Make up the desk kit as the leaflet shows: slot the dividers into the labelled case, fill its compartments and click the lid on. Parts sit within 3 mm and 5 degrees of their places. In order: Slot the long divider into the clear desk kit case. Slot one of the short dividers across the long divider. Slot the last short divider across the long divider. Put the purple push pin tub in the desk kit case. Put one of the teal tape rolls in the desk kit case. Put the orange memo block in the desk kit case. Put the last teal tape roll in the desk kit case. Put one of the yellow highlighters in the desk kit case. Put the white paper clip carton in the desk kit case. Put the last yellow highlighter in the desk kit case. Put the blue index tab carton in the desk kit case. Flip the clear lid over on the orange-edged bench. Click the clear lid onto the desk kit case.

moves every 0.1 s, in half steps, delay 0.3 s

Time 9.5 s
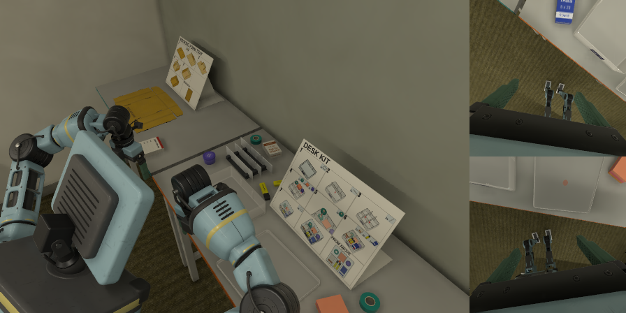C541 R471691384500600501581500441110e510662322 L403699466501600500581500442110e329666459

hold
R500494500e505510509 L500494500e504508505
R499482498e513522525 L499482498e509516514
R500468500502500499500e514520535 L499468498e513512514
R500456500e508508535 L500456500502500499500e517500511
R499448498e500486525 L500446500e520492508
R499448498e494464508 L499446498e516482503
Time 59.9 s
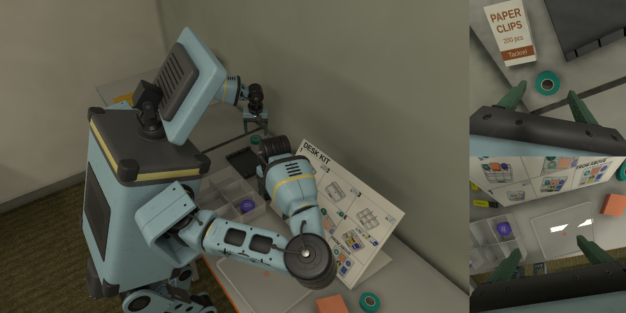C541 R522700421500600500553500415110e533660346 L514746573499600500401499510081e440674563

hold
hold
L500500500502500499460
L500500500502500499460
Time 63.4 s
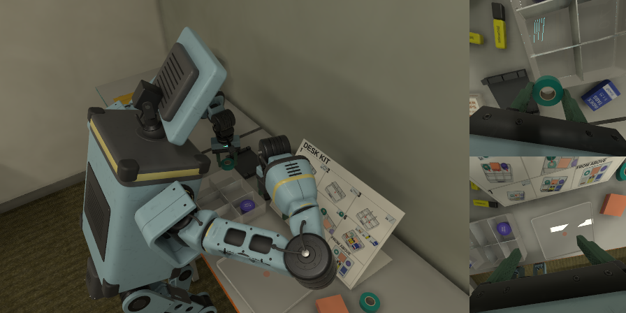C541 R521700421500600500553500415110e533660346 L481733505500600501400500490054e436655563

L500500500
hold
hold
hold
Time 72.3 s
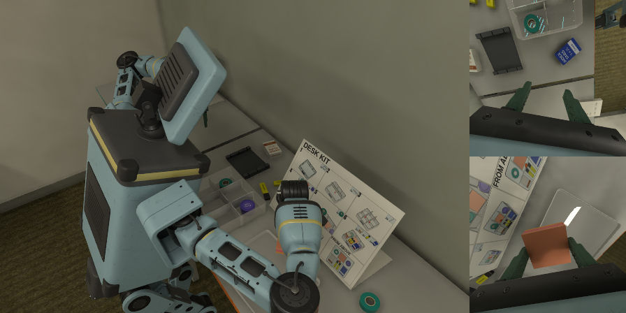C541 R533727409500600500472500404076e523672330 L453700531499600500401499488063e389651573

R448502588501526502500e550492606
R448502588502526499500e541488611
R448502588502526499500e531490614 L500500500
R450502587500526500500e523494619
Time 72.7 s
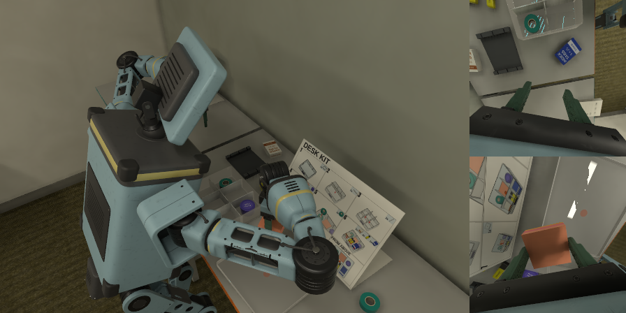C541 R521728429500600500453500412076e537670350 L453700531500600500401500488063e389651573

R449504585500526500500e514498618
R448502588502526499500e504498615
R448500588502526499500e493498615
R448502588500526500500e488500610
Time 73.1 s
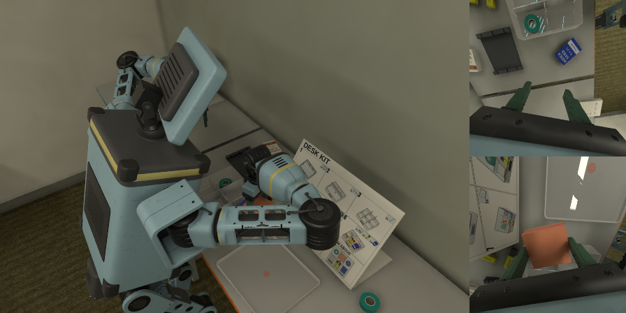C541 R509729448500600500437500423076e544668377 L453700531499600500401499488063e389651573

R449502585500526500500e479502605
R453502578502524499500e475502591
R464500561503518501500e477500567
R475502543501512502500
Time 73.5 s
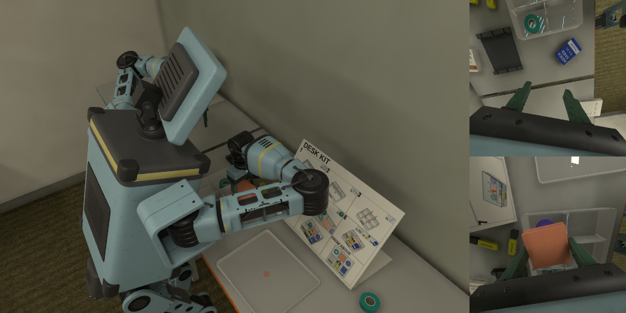C541 R498729468500600500422500437076e543668403 L453700531499600500401499488063e389651573

R488500521
R498498505
hold
R500500500
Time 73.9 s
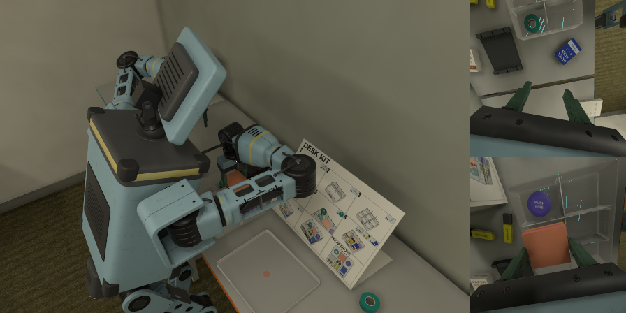C541 R490730480500600500415500447076e538669419 L453700531500600500401500488063e389651573

hold
hold
hold
R502514499500502500500
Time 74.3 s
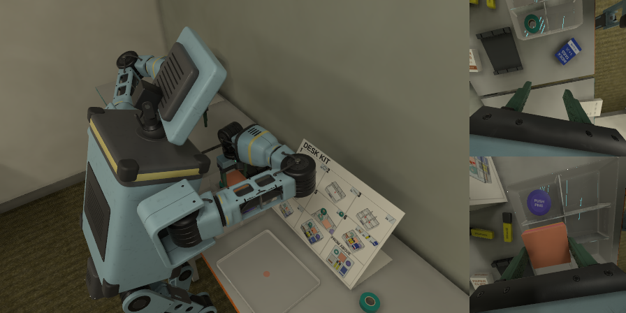C541 R490730480500600501415500447076e538669420 L453700531500600500401500488063e389651573

R504530499
R504538499500502500500
R502540499
R500542500
R498542501
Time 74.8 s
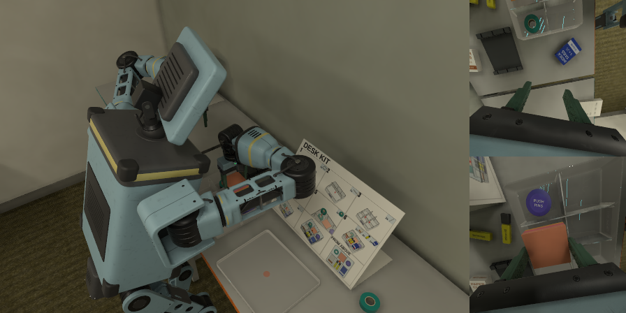C541 R491733480500600500415500448076e538671420 L453700531500600500401500488063e389651573

R500540500
R500538500
R500528500
R500518500
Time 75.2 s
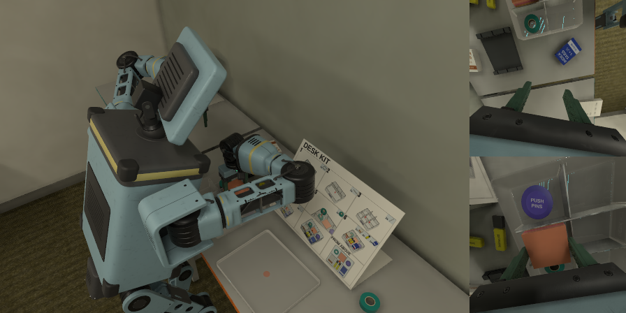C541 R491743480500600500415500448076e538676420 L453700531500600500401500488063e389651573

R500510500
hold
hold
hold
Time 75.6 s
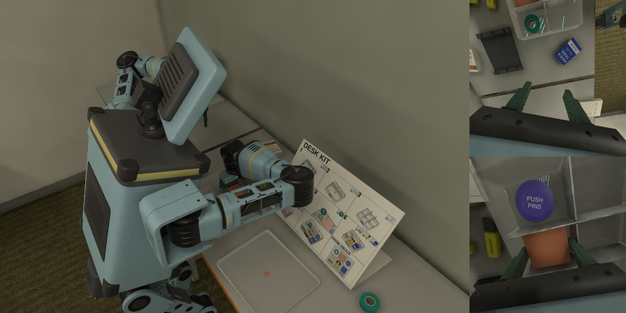C541 R491749480500600501415500448076e537680420 L453700531500600500401500488063e389651573

R500500500500500500510
R500500500500500500504
hold
hold
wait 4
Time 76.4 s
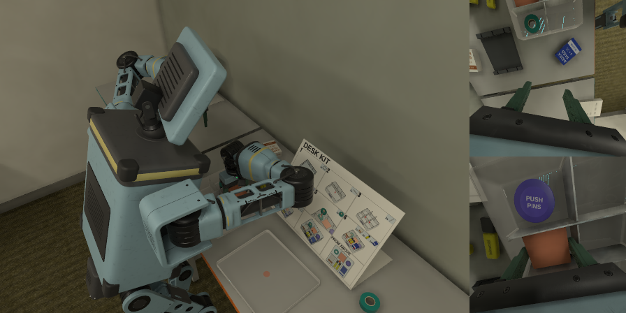C541 R491750480500600500415500448076e537680420 L453700531500600500401500488063e389651573

R500468500 L500472500
R501434497 L500440500
R507416489499502498500e509444484 L502420499
R517416477500504500500e511444471 L500418500
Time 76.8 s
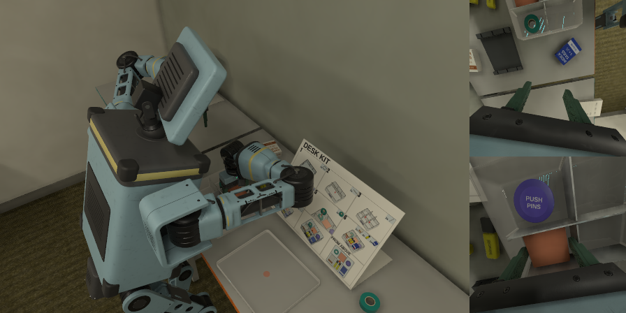C541 R491749480500600500415500448080e537680420 L453699531499600500401499488063e389651573

R541440454500512500500 L500432500
R561472432500522500500 L502452499
R570492421498526501500 L502474499500500500500
R569498419498524501500
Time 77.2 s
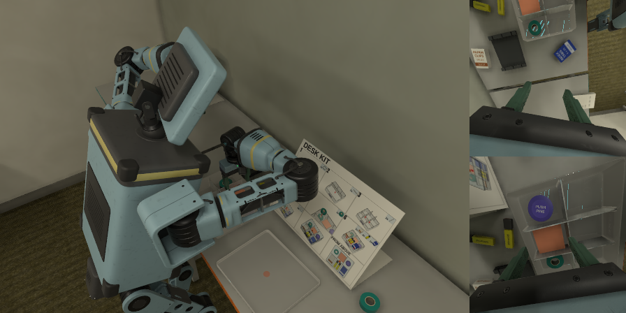C541 R494731477500600501413501450080e539670417 L452682531500600500401500488063e389645571

R568500421500524500500
R568500421500524500500e500498390
R570500421498524501500e493496388
R570500421498524501500e485504395
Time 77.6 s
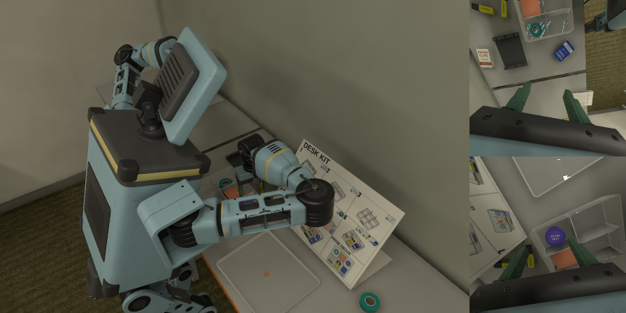C541 R509729459500600501405501467080e544668394 L453678531500600500401500488063e390643570

R570500421499524498500e477504398
R570500421499524498500e471504400
R570500421500524500500e466504408
R570500421498524501500
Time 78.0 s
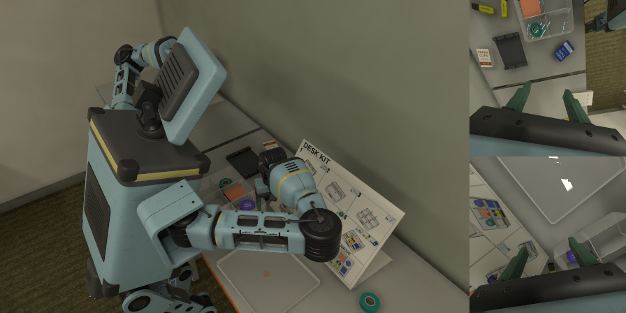C541 R525729441500600501401500486080e543669369 L453678531500600500401500488063e389643570

R570498422499524498500
R570500422500524500500
R570500421500524500500
R570500421499524498500
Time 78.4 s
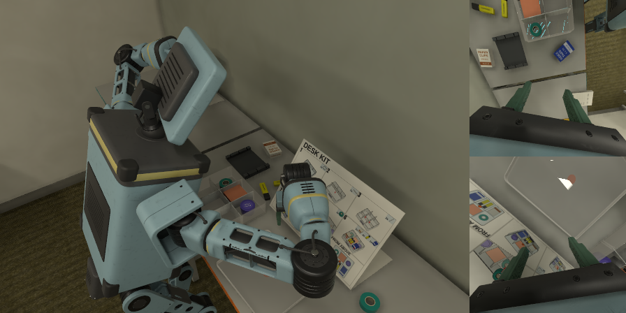C541 R540729423500600501400500505080e535670348 L452678531500600500401500488063e389642570

R570500422499524498500
R570500422498524501500
R570500421498524501500
R570498421500524500500
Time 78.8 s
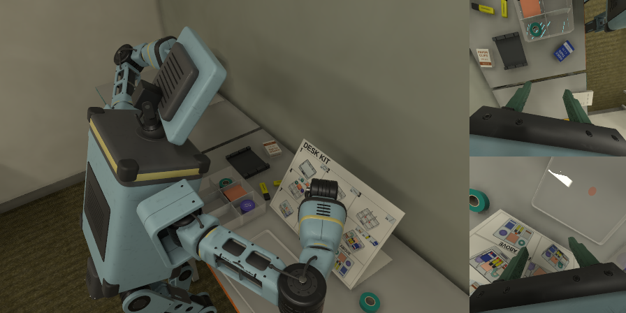C541 R556729405501600501403500523080e527672335 L452678531500600500401500488063e389642570

R572498420499524498500
R570500422499524498500
R569500425500522500500
R564500429500522500500e503494501
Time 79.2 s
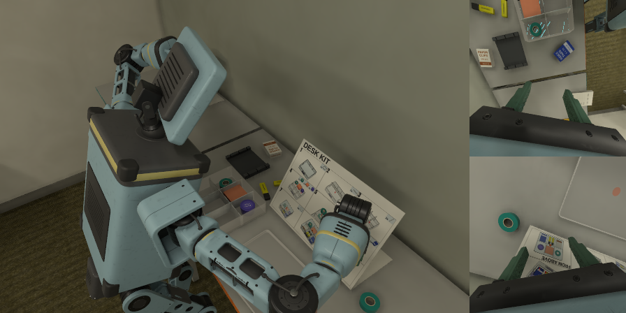C541 R571729387500600501409500541080e522673329 L452678531500600500401500488063e389642570

R550500444499518498500e503492503
R536498462499512498500
R519500481
hold
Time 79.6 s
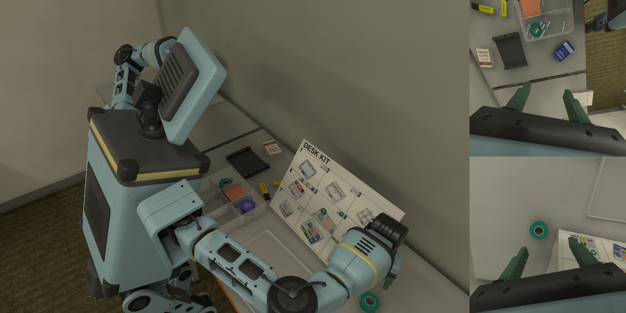C541 R586729371500600501417499556080e521673328 L453678531500600500401500488063e389643570

hold
hold
hold
hold
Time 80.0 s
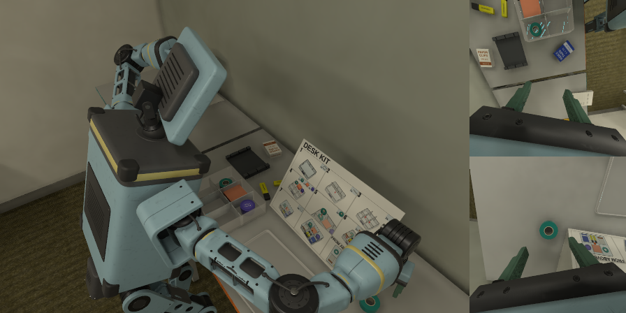C541 R589729367500600501419500559080e522672329 L452678531500600500401500488063e390643570

hold
R498526501
R498554501
R496572501498502501500
R496576501
R496568501
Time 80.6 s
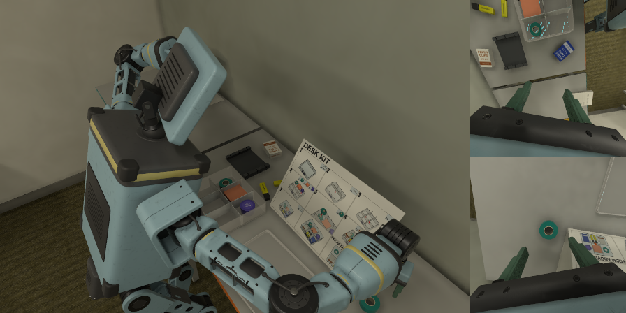C541 R589731367501600500419500559080e522673329 L452678531500600500401500488063e390643570

R498556501
R500546500
R500538500
R500522500
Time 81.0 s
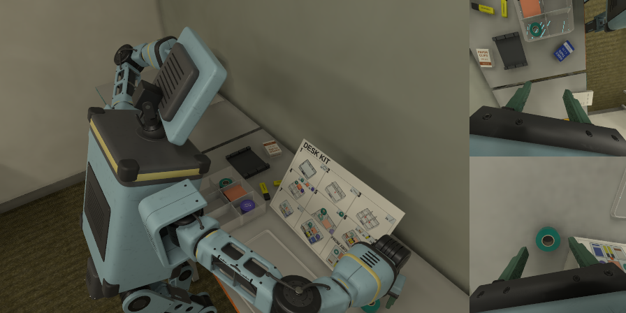C541 R588746367500600499419500559080e523676330 L453678531500600500401500488063e390643570

hold
hold
hold
hold
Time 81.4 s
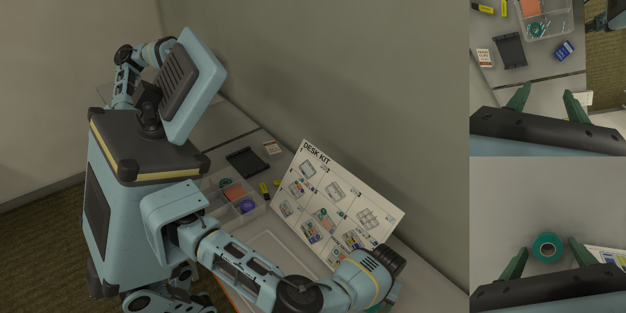C541 R588755367500600499419501559080e524678331 L453678531500600500401500488063e390643570

R500500500500500500460
R500500500500500500460
R500500500500500500460
R500500500500500500460
R500500500500500500490
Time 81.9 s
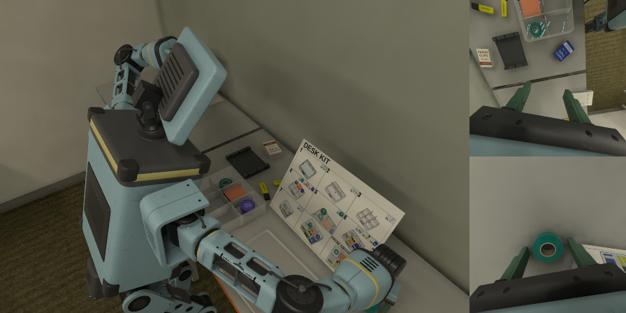C541 R588755367500600500419501559067e524678331 L453678531500600500401500488063e390643570

R500500500500500500490
R500500500500500500490
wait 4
R500468500
R500436500
R499412498
R495402504500498500500
